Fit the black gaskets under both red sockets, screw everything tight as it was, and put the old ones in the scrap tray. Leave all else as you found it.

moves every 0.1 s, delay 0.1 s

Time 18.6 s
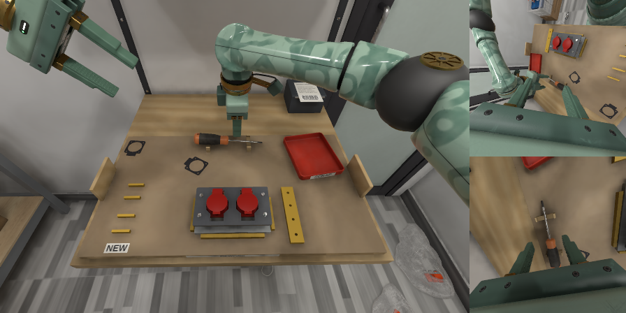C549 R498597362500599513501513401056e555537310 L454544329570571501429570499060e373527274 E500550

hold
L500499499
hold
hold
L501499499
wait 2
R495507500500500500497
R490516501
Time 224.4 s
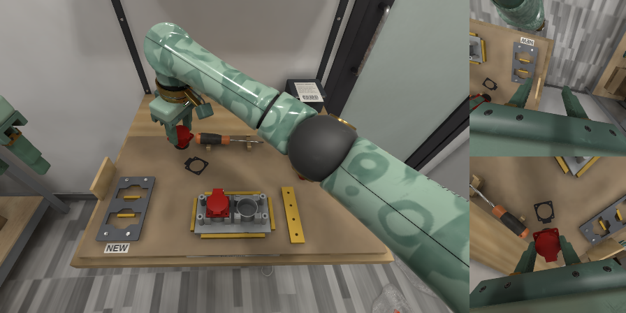C549 R464595348487599509452501412044e528554301 L411570303500600500400500498059e362529251 E500550

R519522488502502507500
R513524490502501505500
R507523494501500503500
R503518497
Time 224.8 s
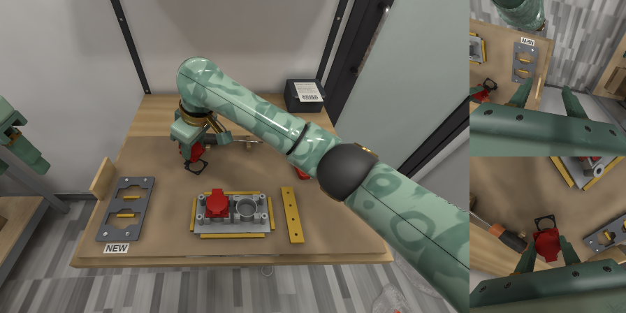C549 R470604344478597513450500414044e542568301 L410570303500600500400500498059e362529251 E500550

R501512499
R500509500
R500508499
hold
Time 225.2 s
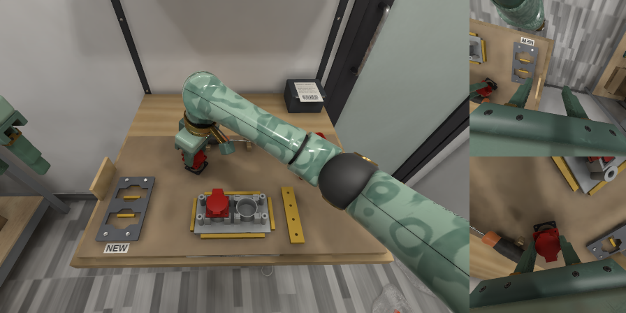C549 R471610344477597512450499414044e543572300 L411570303500600500400500498059e362529251 E500550

R500501500
hold
hold
R503500499501500501500
R505500499
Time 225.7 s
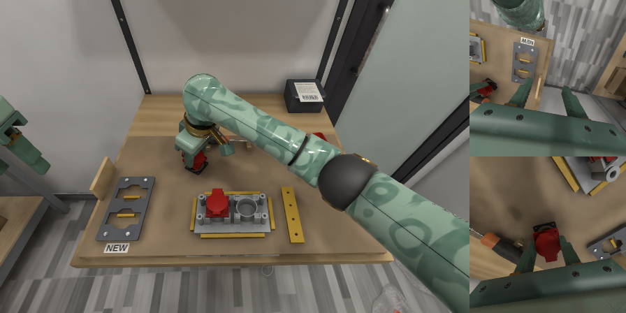C549 R471610344477597512450499414044e543572300 L411570303500600500400500498059e362529251 E500550

R505500498499500499500
R504500498498500496500
R502501499497500494500
R500501500495500492500
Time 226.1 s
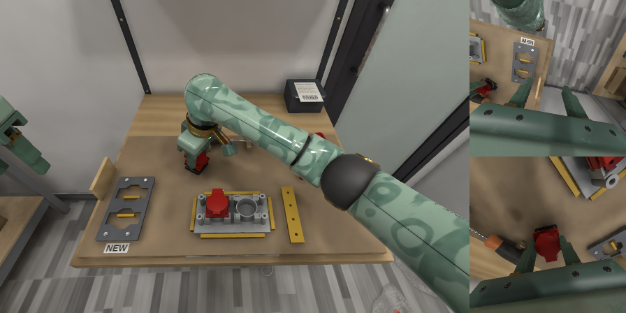C549 R472610343480597511450500414044e544572300 L410570303500600500400500498059e362529251 E500550

R499501500494500491500
R499501501495500491500
R498502501495500491500
R498503501496500492500
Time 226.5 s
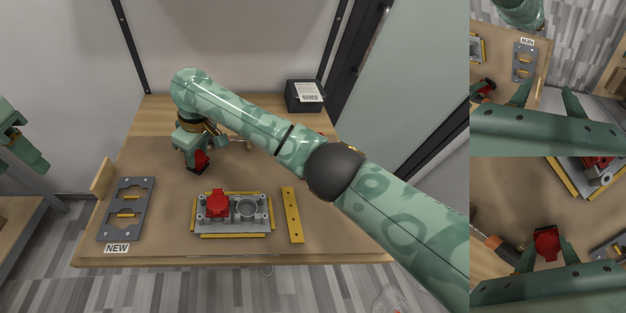C549 R472611343495600502450499414044e533564300 L410570303500600500400500498059e362529251 E500550

R499504500498500495500
R500506500
R501507500
R501509500500500500500
